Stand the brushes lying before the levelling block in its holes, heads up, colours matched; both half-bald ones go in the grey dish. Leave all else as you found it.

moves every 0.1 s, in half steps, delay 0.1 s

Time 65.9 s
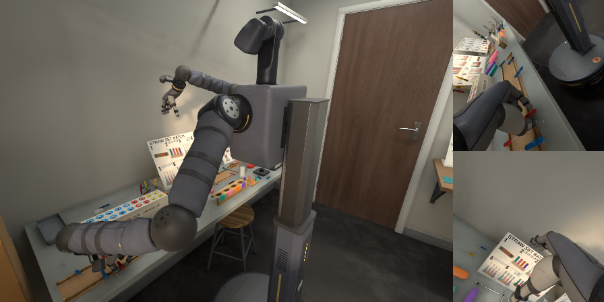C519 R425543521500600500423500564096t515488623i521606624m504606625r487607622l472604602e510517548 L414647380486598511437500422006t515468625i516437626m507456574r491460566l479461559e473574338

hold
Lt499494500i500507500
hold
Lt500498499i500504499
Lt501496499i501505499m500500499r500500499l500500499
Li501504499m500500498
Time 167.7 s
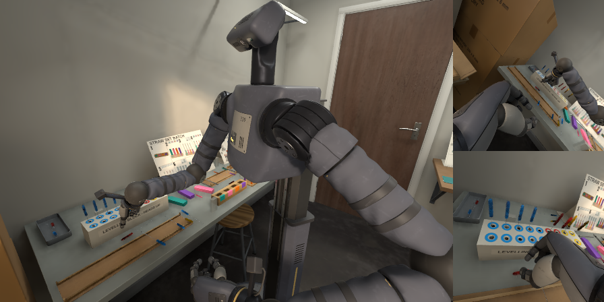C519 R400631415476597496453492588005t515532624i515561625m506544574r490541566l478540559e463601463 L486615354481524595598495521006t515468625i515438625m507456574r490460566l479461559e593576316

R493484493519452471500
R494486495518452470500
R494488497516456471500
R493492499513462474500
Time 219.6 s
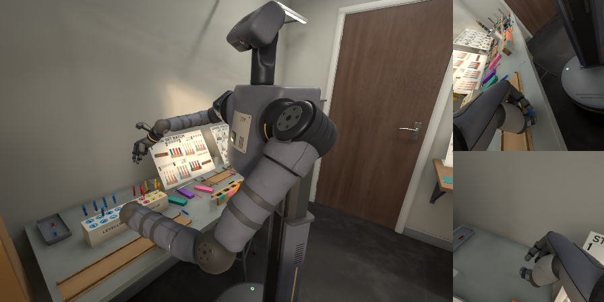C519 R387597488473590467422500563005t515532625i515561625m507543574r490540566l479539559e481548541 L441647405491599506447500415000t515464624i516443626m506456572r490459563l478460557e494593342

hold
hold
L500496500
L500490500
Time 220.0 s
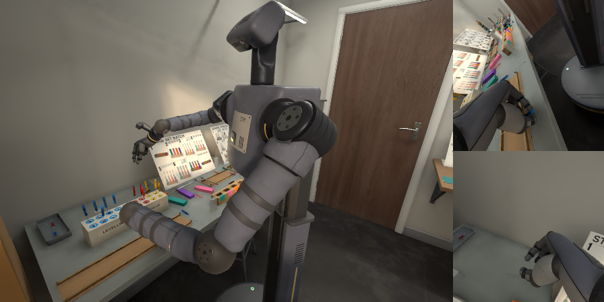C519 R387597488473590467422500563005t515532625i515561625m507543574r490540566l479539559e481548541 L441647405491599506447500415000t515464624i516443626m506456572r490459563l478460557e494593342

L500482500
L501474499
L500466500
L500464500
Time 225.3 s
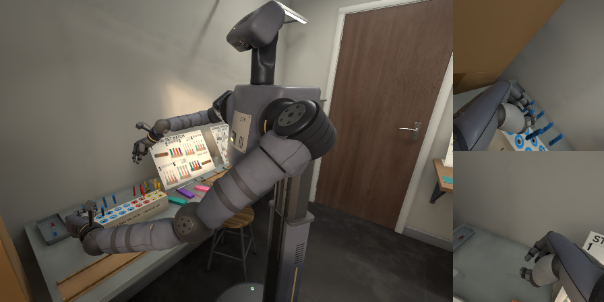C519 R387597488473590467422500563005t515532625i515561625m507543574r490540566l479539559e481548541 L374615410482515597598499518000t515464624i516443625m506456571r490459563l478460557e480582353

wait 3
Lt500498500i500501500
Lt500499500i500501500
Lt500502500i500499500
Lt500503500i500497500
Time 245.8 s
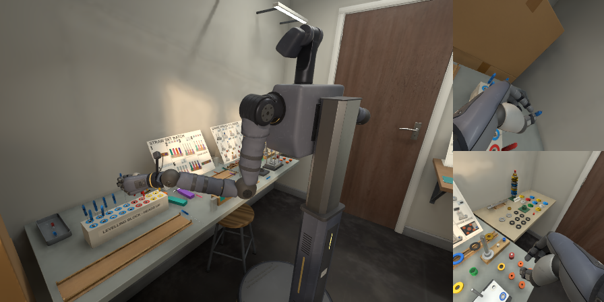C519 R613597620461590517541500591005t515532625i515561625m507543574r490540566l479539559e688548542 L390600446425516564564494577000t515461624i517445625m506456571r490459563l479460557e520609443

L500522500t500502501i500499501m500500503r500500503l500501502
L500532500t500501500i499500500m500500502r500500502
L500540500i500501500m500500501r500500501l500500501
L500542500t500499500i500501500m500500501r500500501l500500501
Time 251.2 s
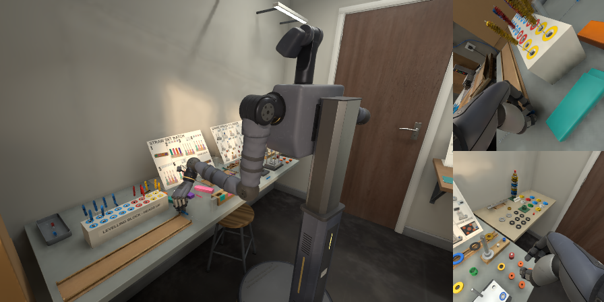C519 R613597620461590518541500591005t515532625i515561625m507543574r490540566l479539559e688548542 L446649462513599489562500578000t515463624i516441626m506456574r490460566l479461560e522609441

Lt500497499m500500498r500500498
Ll500499498
Lm500500498r500500498
hold
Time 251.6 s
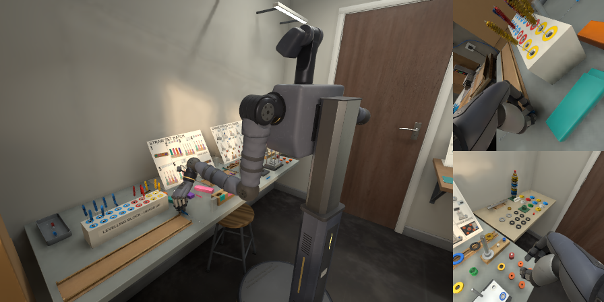C519 R613597620461590518541500591005t515532625i515561625m507543574r490540566l479539559e688548542 L446649462513599489562500578000t515462624i516441625m506456573r490460565l478461558e522609441

L503500500
L503494500
L500484500
L500474500
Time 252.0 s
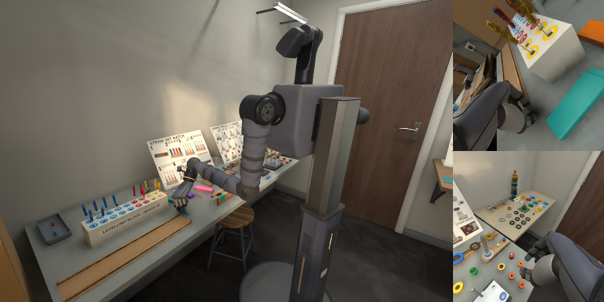C519 R613597620461590518541500591005t515532625i515561625m507543574r490540566l479539559e688548542 L447648462514598489562500578000t515462624i516442625m506456572r490460564l478460558e522609441

L500466500
L500464500
L500476500
hold
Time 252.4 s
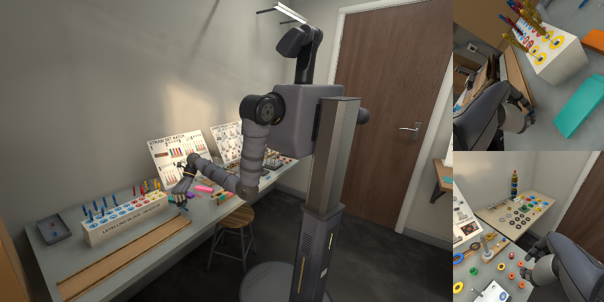C519 R613597620461590518541500591005t515532625i515561625m507543574r490540566l479539559e688548542 L447641462514599489562500578000t515462624i516442625m506456572r490460564l478460558e521609441

L500498500
hold
L497496497
L491476492501500501500
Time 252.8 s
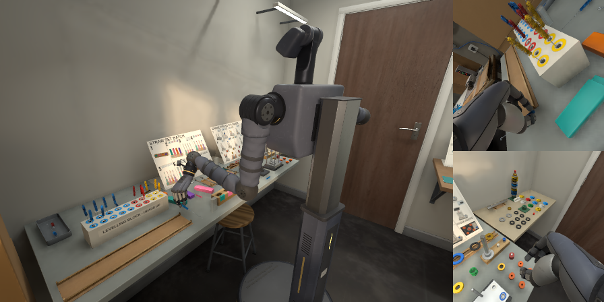C519 R613597620461590518541500591005t515532625i515561625m507543574r490540566l479539559e688548542 L446640462514598489562500578000t515462624i516442625m506456572r490460564l478460558e521609441

L484450482502500504500
L471428470505498515500e480498478
L461416460508498527500e481498468
L456412456514500535500e488500466
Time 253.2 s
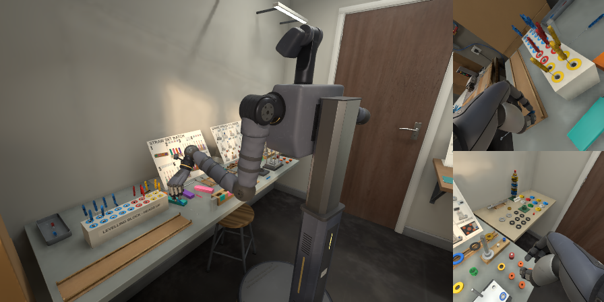C519 R613597620461590517541500591005t515532625i515561625m507543574r490540566l479539559e688548542 L440626456503600493561504579000t515462624i516442625m506456572r490460564l478460558e517609437

L452414457515500539500e493500469
L448420459518500542500e498498468
L445426462522502543500e503496467
L444432463525504546500e500496448
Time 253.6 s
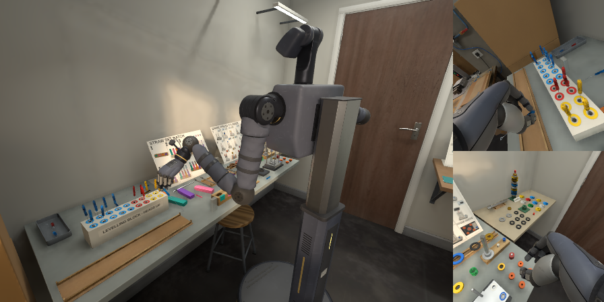C519 R613597620461590517541500591005t515532625i515561625m507543574r490540566l479539559e688548542 L427607447469595509559511580000t515462624i516442625m506456572r490460564l478460558e516609431

L441438466527504547500e492488418
L437446471530506544500e495484415
L436452475534508543500e508486445
L437462482538510541500e518496473
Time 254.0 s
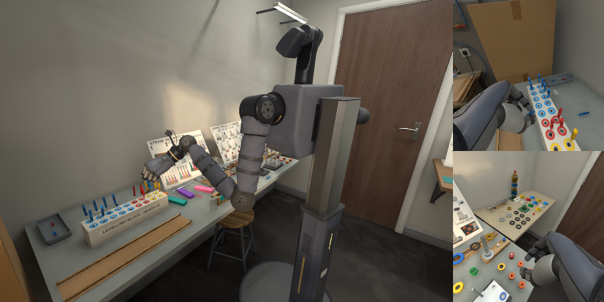C519 R613596620461590518541500591005t515532625i515561625m507543574r490540566l479539559e688548542 L414596442445578528559513580000t515462624i516442625m506456572r490460564l478460558e515606416

L437470488539508540500e519500488
L436480492541508538500e513502498
L436490495541508536500e505498491
L442502500542506531500e500496489
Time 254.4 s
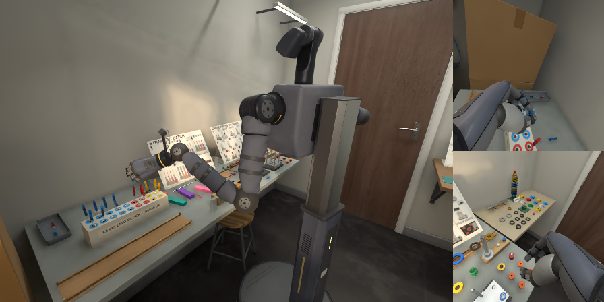C519 R613597620461590517541500591005t515532625i515561625m507543574r490540566l479539559e688548542 L400589442430549552562506578000t515462624i516442625m506456572r490460564l478460558e517606414

L448512506539504526500e497500506
L463520509527504518500
L476522511517502511500
L490518507
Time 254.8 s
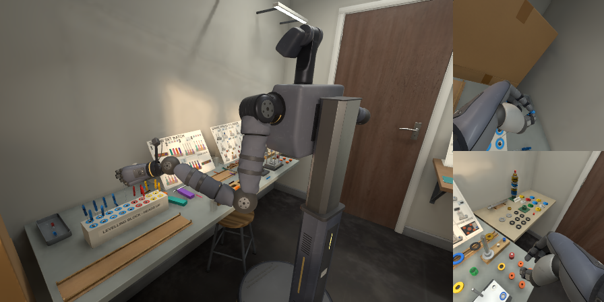C519 R613597620461590518541500591005t515532625i515561625m507543574r490540566l479539559e688548542 L391591443426526562564499577000t515462624i516442625m506456572r490460564l478460558e517606415

L497508503
L500502500500500500500
hold
L500504500
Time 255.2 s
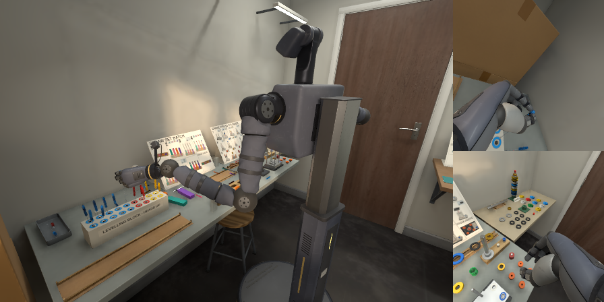C519 R613597620461590518541500591005t515532625i515561625m507543574r490540566l479539559e688548542 L391592444426525562564498577000t515462624i516442625m506456572r490460564l478460558e517606416

L500518500503500503500
L501530499506500505500
L501530499
L500522500
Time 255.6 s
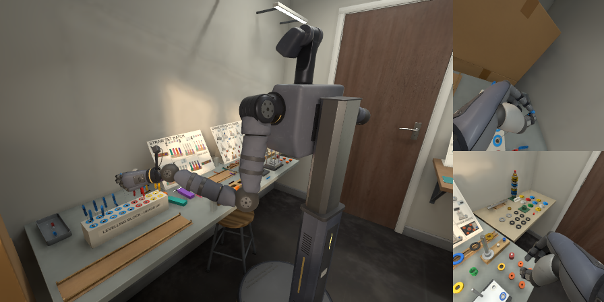C519 R613597620461590518541500591005t515532625i515561625m507543574r490540566l479539559e688548542 L391597444425522563564498577000t515462624i516442625m506456572r490460564l478460558e519607418

L500514500
L500510500
L500510500t501498500
L500512500
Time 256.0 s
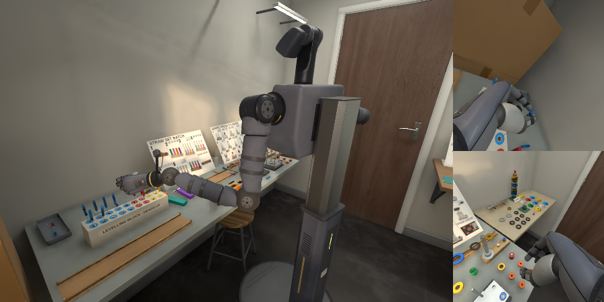C519 R613597620461590518541500591005t515532625i515561625m507543574r490540566l479539559e688548542 L391599444425522563564498577000t515462624i516442625m506456572r490460564l478460558e520607419

L500522500
L500530500
L500538500
L500544500
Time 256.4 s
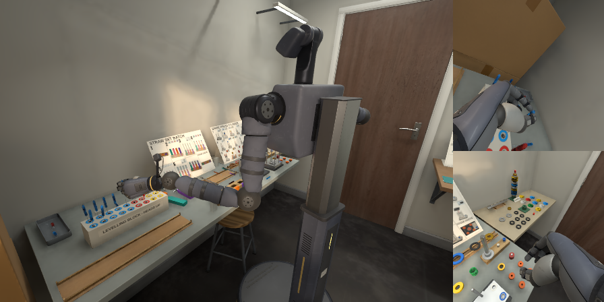C519 R613597620461590518541500591005t515532625i515561625m507543574r490540566l479539559e688548542 L391605444425522563564498577000t515462624i516442625m506456572r490460564l478460558e521608421

L501544499
L501538499
L499526499
L500516500
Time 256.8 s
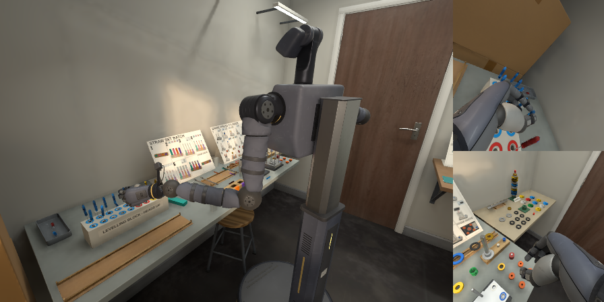C519 R613597620461590518541500591005t515532625i515561625m507543574r490540566l479539559e688548542 L391613444425522563564498577000t515462624i516442625m506456572r490460564l478460558e522608424

L500508500
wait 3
Lt500499500i500501500
Lt500501500i500499500
Lt500502500i500498500
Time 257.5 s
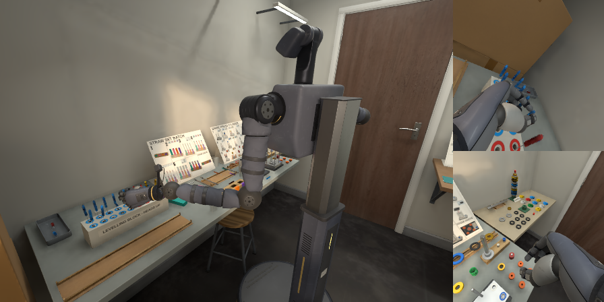C519 R613597620461590518541500591005t515532625i515561625m507543574r490540566l479539559e688548542 L391614444425522563564498577000t515463625i516441625m506456572r490460564l478460558e522608424

Lt500504500i499496500
hold
Lt500504500i500499500m500500501r500500501l500500501
Lm500500502r500500502
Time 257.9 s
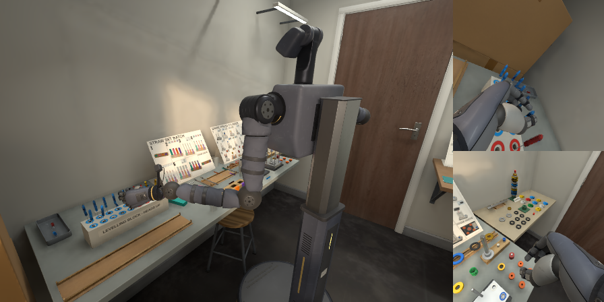C519 R613597620461590518541500591005t515532625i515561625m507543574r490540566l479539559e688548542 L391614444425522563564498577004t515466625i515438625m506456572r490460564l478460558e522608424

hold
Li500499500l501500501
L503498500
L516482498
L534466499m500501501l500501501
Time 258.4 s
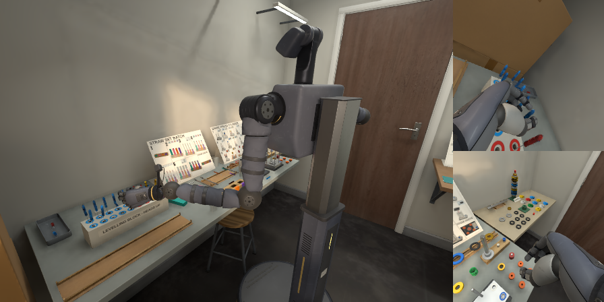C519 R613597620461590518541500591005t515532625i515561625m507543574r490540566l479539559e688548542 L391614444425522563564498577006t515468625i516438625m506456574r490460566l479460559e523608424

L558456514497504500500e549498480
L576452536490508502500e562496481
L586458554480514503500
L588466564473520502500
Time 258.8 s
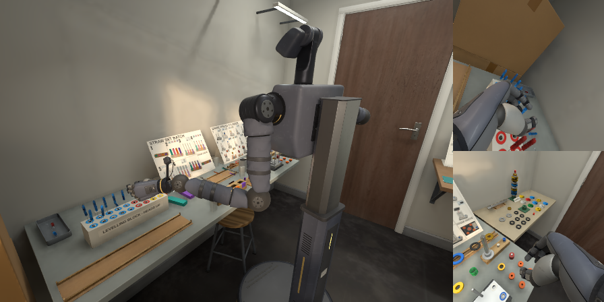C519 R613597620461590518541500591005t515532625i515561625m507543574r490540566l479539559e688548542 L407604450428526565568504573006t515468625i516438625m506457575r490460566l479461560e535607420

L587478571468524502500e548480452
L584486574465526502500e537476444
L581492574463528501500
L580496576460528501500e514480453
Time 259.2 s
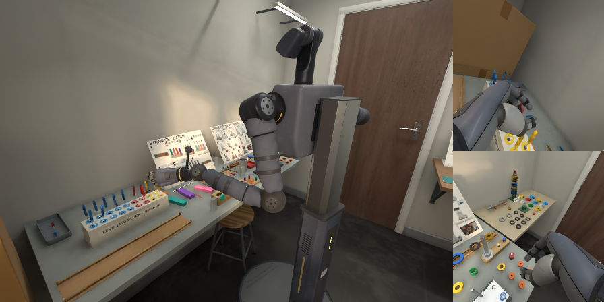C519 R613597620461590517541500591005t515532625i515561625m507543574r490540566l479539559e688548542 L424601464438540568578519560006t515468625i516438625m506457575r490460566l479461560e544603411

L581500577460528501500e491478437
L580502578459528500500e461474425
L579506577459528500500e433476428
L577510576460528498500e425486454
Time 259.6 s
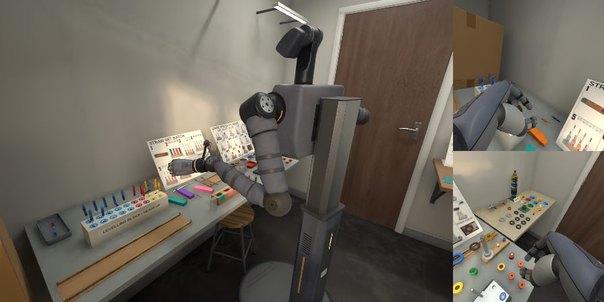C519 R613597620461590517541500591005t515532625i515561625m507543574r490540566l479539559e688548542 L442601480451559564587534536006t515468625i516438625m506457575r490460566l479461560e538599398

L577514576459528497500e437502490
L577516576459528497500e451516523
L577518579459528497500e460524542
L577520579460528495500e466528559
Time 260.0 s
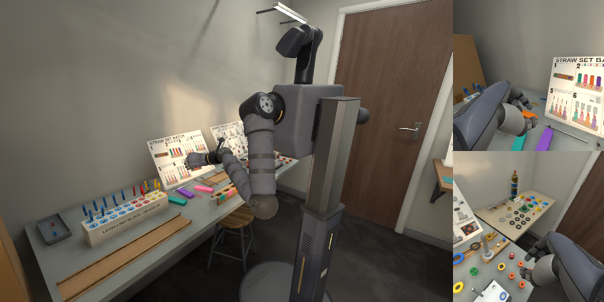C519 R613597620461590518541500591005t515532625i515561625m507543574r490540566l479539559e688548542 L459605495463577551592539507006t515468625i516438625m506457575r490460566l479461560e528601401

L577522576459528494500e474528571
L576524574460528493500e475528581
L576526574462528494500e457522583
L577528576462526494500e443516586
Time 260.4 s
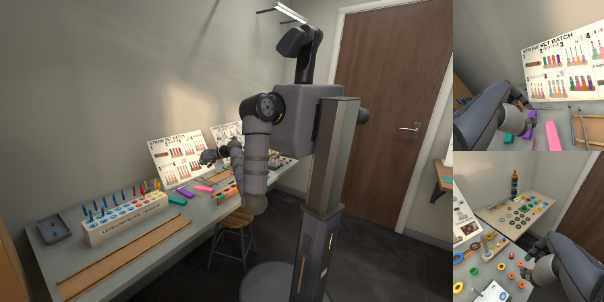C519 R613597620461590518541500591005t515532625i515561625m507543574r490540566l479539559e688548542 L476610511475591532592533478006t515468625i516438625m506457575r490460566l479461560e522607418

L576532574462526494500e446510595
L576534574463526493500e453504599
L576538571464526491500e476502598
L574538570464526491500e504500595
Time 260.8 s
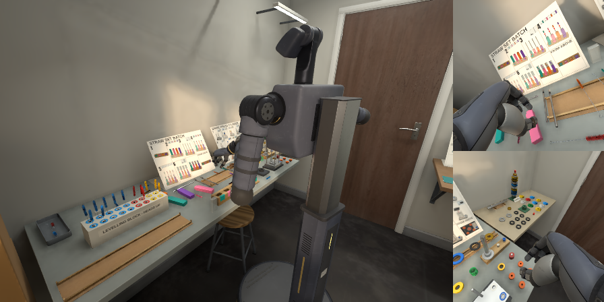C519 R613597620461590518541500591005t515532625i515561625m507543574r490540566l479539559e688548542 L492618526482598510586520453006t515468625i516438625m506457575r490460566l479461560e513608439

L571540565467524491500e521496586
L564538558474522492500e523494572
L548534543481516493500e520494549
L530526526490508496500e514496529
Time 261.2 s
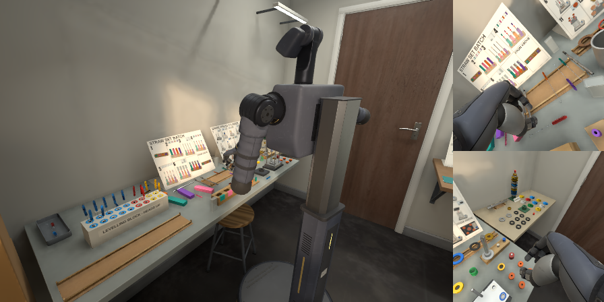C519 R613597620461590518541500591005t515532625i515561625m507543574r490540566l479539559e688548542 L507626538488599490577503437006t515468625i516438625m506457575r490460566l479461560e517607454

L514514511496504499500
L504506501
hold
hold
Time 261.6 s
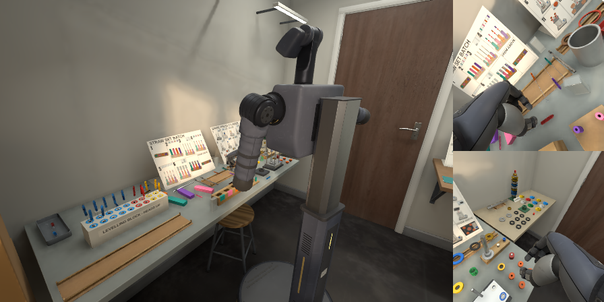C519 R613597620461590518541500591005t515532625i515561625m507543574r490540566l479539559e688548542 L510629541488598487576500434006t515468625i516438625m506457575r490460566l479461560e518607456

L500528500
L500558500
L501572499
L501568499501500499500
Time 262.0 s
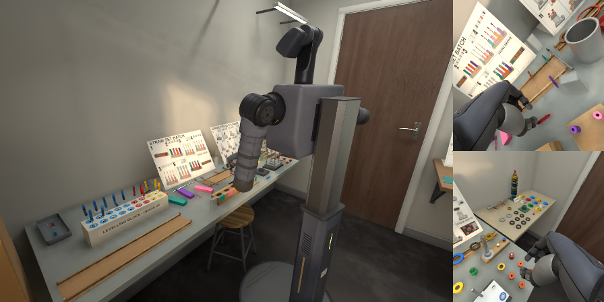C519 R613597620461590517541500591005t515532625i515561625m507543574r490540566l479539559e688548542 L510637541488598486576500435006t515468625i516438625m506457575r490460566l479461560e519608453

L500556497
L499542499
L499526501
L500516500
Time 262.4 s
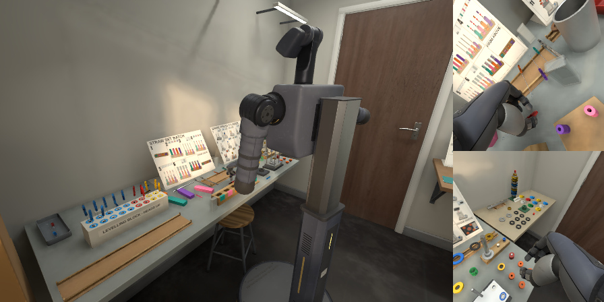C519 R613597620461590518541500591005t515532625i515561625m507543574r490540566l479539559e688548542 L510648540489598487576500435006t515468625i516438625m506457575r490460566l479461560e519608451

L500508500
hold
hold
hold
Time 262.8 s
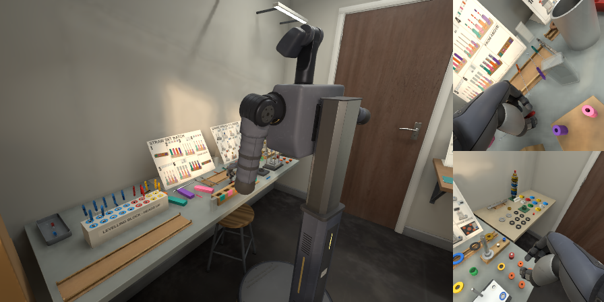C519 R613597620461590518541500591005t515532625i515561625m507543574r490540566l479539559e688548542 L510648541489599487576500435006t514468624i516438625m506457575r490460566l479461560e519608451

L500506497t501494500i500504500
L500504497
Li501505500
Lt500498499i500502499
Lt500498499i500503499m500500498r500500499l500500499
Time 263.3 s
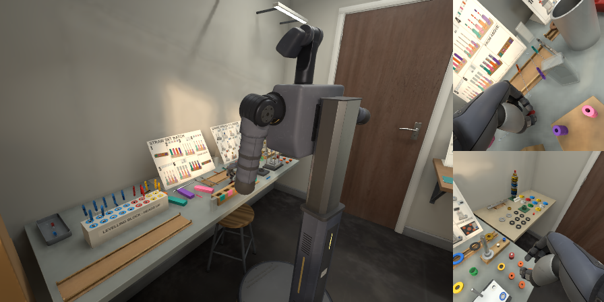C519 R613597620461590518541500591005t515532625i515561625m507543574r490540566l479539559e688548542 L510648541489599488576500435000t515463624i516441625m506457575r490460566l479461560e519608451

Lt500498499l500499498
Lm500500497r500500498
hold
hold
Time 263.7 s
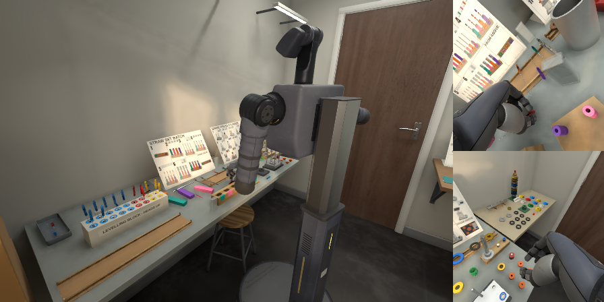C519 R613597620461590518541500591005t515532625i515561625m507543574r490540566l479539559e688548542 L510648541489599488576501435000t515463624i516441625m507457572r490460564l478460558e519608451

hold
L500500497
L500494497l501500499
L499484499
L500474500i500502500
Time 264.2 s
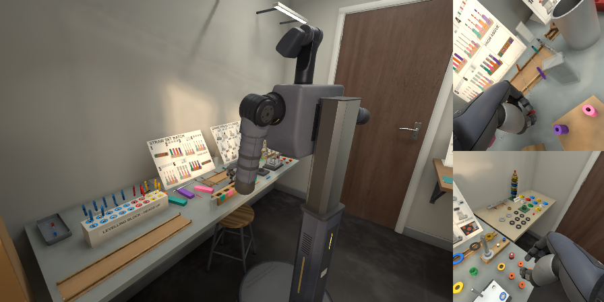C519 R613597620461590517541500591005t515532625i515561625m507543574r490540566l479539559e688548542 L510647540489599487576500435000t515463624i516442625m507457572r490460564l479460557e519608451

L501466501e493498507
L500464500
L500474500
L500490500
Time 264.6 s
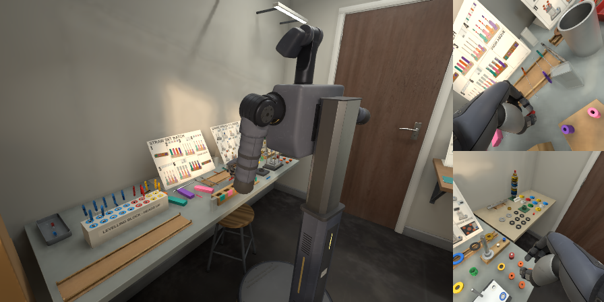C519 R613597620461590518541500591005t515532625i515561625m507543574r490540566l479539559e688548542 L510641540489599487576500435000t515463624i516442626m507457571r490460564l479460557e518608452

hold
hold
L488478489499502499500
L477454475500502497500
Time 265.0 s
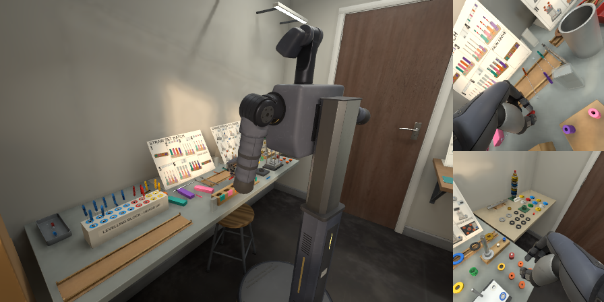C519 R613597620461590517541500591005t515532625i515561625m507543574r490540566l479539559e688548542 L509639540489599487575499434000t515463624i516442626m507457571r490460564l479460557e518608452

L459438453503504491500
L446434435502504486500
L436432423504504482500e452496440
L434438418504504479500
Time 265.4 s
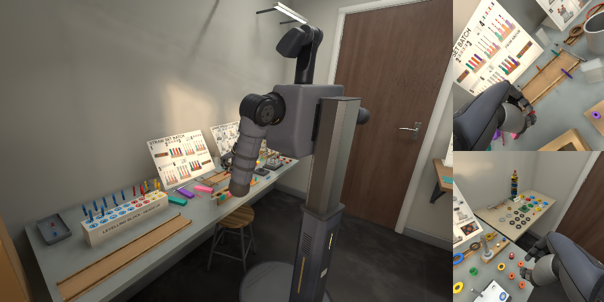C519 R613597620461590517541500591005t515532625i515561625m507543574r490540566l479539559e688548542 L497623525500600490573493432000t515463624i516442626m507457571r490460564l479460557e510608442

L434442416505504480500
L434446416505502480500
L434450416508500480500
L434454416508498480500
